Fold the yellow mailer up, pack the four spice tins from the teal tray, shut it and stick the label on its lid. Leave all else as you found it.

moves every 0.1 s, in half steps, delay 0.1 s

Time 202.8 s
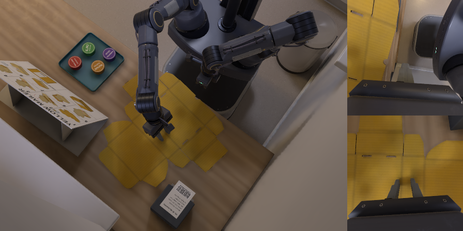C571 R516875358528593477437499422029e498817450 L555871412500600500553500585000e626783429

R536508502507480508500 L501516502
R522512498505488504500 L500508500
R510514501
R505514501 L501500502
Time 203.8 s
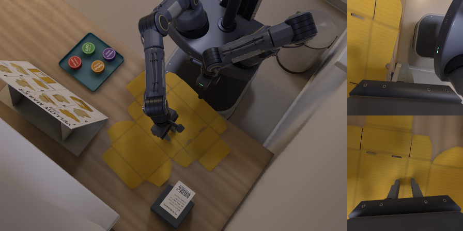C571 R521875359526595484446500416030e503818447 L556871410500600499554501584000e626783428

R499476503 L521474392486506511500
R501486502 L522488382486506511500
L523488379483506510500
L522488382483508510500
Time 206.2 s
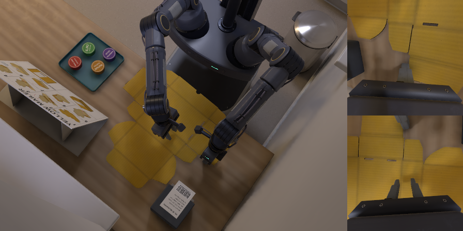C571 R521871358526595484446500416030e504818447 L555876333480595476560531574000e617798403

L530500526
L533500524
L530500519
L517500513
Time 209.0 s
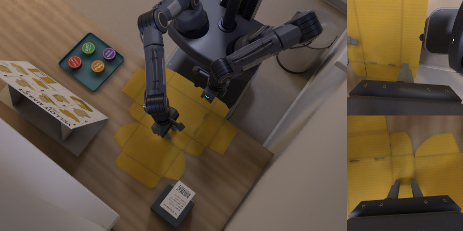C571 R521875360526595482444499417030e501816448 L558865396495600493557508582000e630783429

L495556573509498495500
L498542539506498499500
L499514514
L500500504502500499500
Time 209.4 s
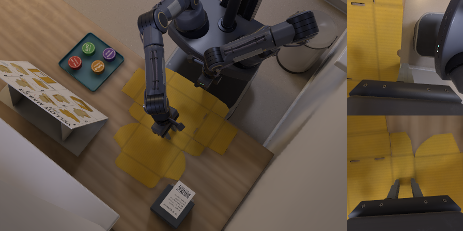C571 R521875360526595482444499417030e501816448 L557873412500600499556501583000e627783429

hold
hold
L497510499
L493522497500498500500
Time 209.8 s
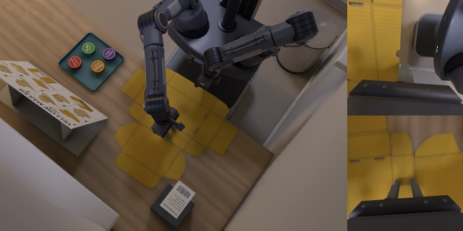C571 R521875360526595482444499417030e501816448 L557874413500600500556500583000e626783429

L493516492
L492504491
L493498492
hold
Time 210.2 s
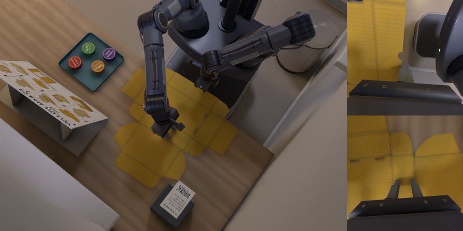C571 R521875360526595482444499417030e502816448 L555877411500600500555500584000e624784426

L499494498
L499490498
L498482497
L497472495
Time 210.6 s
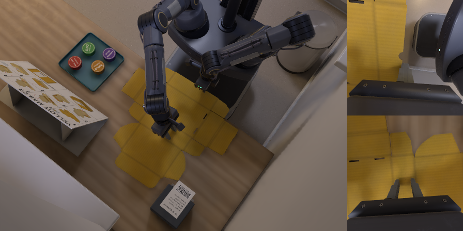C571 R521875360526595482444499417030e502816448 L555876411501600501555499584000e624784426

L493454492
R499512503503500501500 L491436489
L487428482
L485428479
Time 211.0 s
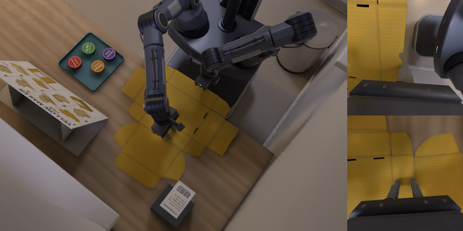C571 R521875360526595482444500417030e502817448 L554867410501600501555499584000e626783428

L482432474
L479434468
L476436463
L473442458
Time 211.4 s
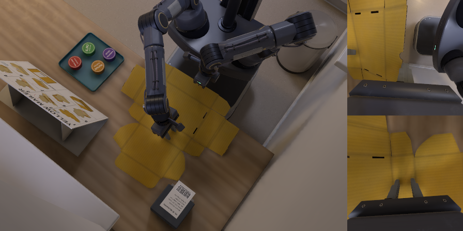C571 R521875359526595482444500417030e502817448 L551852405501600501555498583000e624783428

L470448455
L468452451
L466460448
L468468451495498503500
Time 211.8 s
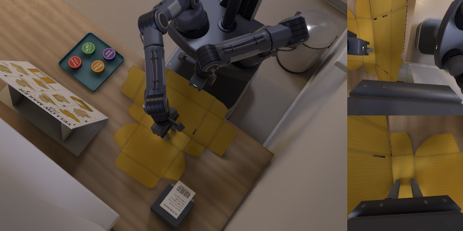C571 R521875359526595482444499417029e502817448 L545839396501600501555498583000e618785424

L484492473483500510500
L500514500474500518500
L511522514468500521500
L512524516468500521500
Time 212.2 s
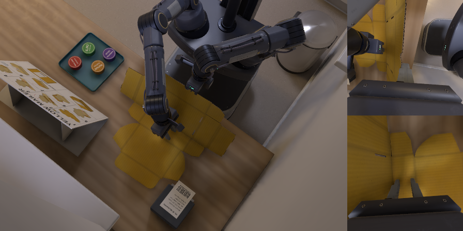C571 R521875359526595482444500417029e502817448 L541836390496600494555508583000e618784425

L512528521468500521500
L514530524468500521500
L516534527468500521500
L518538529469498519500
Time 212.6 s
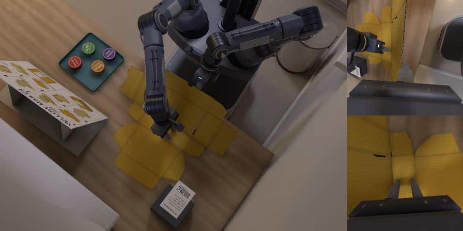C571 R521875359526595482444500417029e502817448 L545843395478592468551539577000e633782435

L519548531469498519500
L522558533470500520500
L522566533475502517500
L519566531482500513500
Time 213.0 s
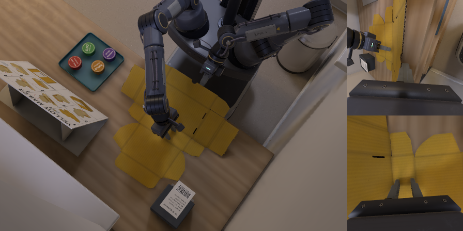C571 R521875359526595482444500417029e502817448 L549854401466578447543563565000e642782441

L510542520491500508500
hold
hold
hold
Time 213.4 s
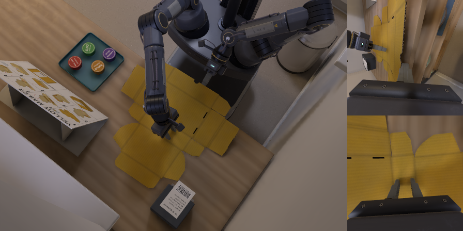C571 R521875360526595482444500417029e502817448 L551863405460570441539571559000e642782441

hold
R505484509 L501514502
R513460518500498500500 L502528503
R525454534 L504532507499500498500
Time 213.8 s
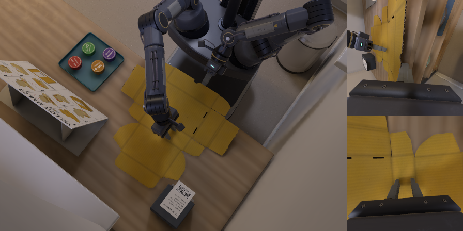C571 R521875360526595483444500417030e502816448 L551864405461571441538571559000e641782441

R535468554500498500500e488456542 L504534507
R539480561 L504534507
R536488556 L503532505
R521506534 L502518503
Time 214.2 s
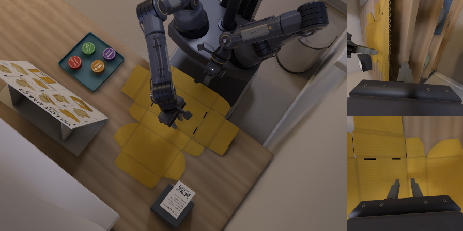C571 R528867370526595483445500416030e500807457 L552872406461571441539571559000e636782438

R507522512
R502530503 L501500502
R501532502
R499534503
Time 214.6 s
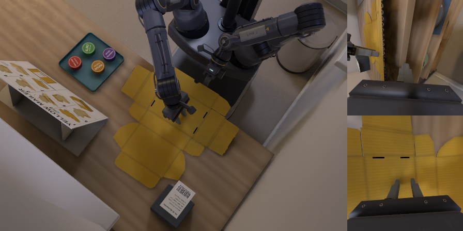C571 R531870374526595483445500416030e499805460 L552875406461571441539571559000e634782437

R498530501 L499496503501498502500
R498522501 L497486499505490509500
L496476493510480517500
R498518501 L495472491512476521500
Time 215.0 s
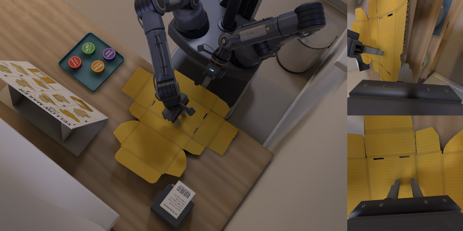C571 R531875374527595483445500416030e499806459 L552874407461571441535570562000e634781437

L494472490513474522500
L493474488513474522500
L492476486513476522500
L492478484512476521500
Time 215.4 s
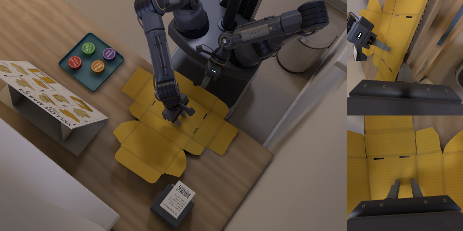C571 R531875374527595483445501417030e499806459 L550869404461571441512567573000e637782438

L491478482512474521500
L489480478512474521500
L487484475512474521500
L486486473511474522500
